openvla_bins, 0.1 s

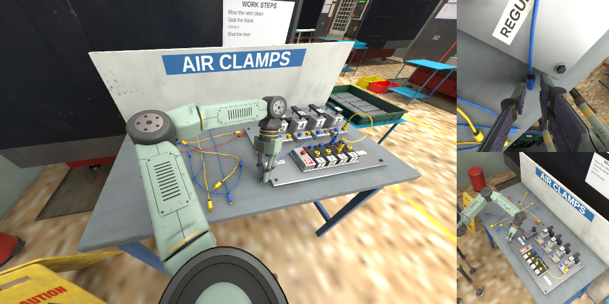R 133 86 574, -4 95 32, 73 24 -64, 21. Base. Head -4 44. Camera 494, 0 -72 -69

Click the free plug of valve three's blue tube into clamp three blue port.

128 129 128 129 128 128 0 128 128 128 128 128
